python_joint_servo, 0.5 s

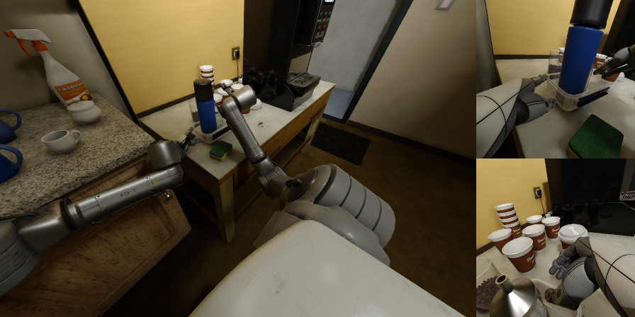R joints 23 32 19 109 3 -90 80, 639 -591 88, 66 13 -74, 20 -98 1, 25, tips 15 30 134, 25 71 135, 6 71 136, -11 72 131. L joints 79 7 -85 85 25 -40 122, 568 -362 33, -16 -68 -72, -95 30 -7, 59, tips 26 -88 116, 37 -158 100, 6 -170 105, -25 -160 101. Torso joints 524. Camera 109 -65 476, 47 -54 -69, -75 -66 0
right.servo_j([0.399, 0.560, 0.333, 1.898, 0.058, -1.568, 1.394])
right.gripper.move(0.025)
right.move_thumb(0.015, 0.030, 0.134)
right.move_index(0.025, 0.071, 0.135)
right.move_middle(0.006, 0.071, 0.136)
right.move_ring(-0.011, 0.072, 0.131)
left.servo_j([1.382, 0.119, -1.490, 1.489, 0.428, -0.690, 2.125])
left.gripper.move(0.059)
left.move_thumb(0.026, -0.088, 0.116)
left.move_index(0.037, -0.158, 0.100)
left.move_middle(0.006, -0.170, 0.105)
left.move_ring(-0.025, -0.160, 0.101)
torso.move(0.524)

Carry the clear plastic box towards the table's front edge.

right.servo_j([0.356, 0.526, 0.334, 1.870, 0.042, -1.499, 1.394])
right.move_index(0.025, 0.071, 0.136)
right.move_middle(0.006, 0.072, 0.136)
right.move_ring(-0.011, 0.071, 0.131)
left.servo_j([1.396, 0.049, -1.485, 1.384, 0.456, -0.659, 2.098])
left.gripper.move(0.060)
left.move_middle(0.006, -0.169, 0.105)
left.move_ring(-0.024, -0.159, 0.102)
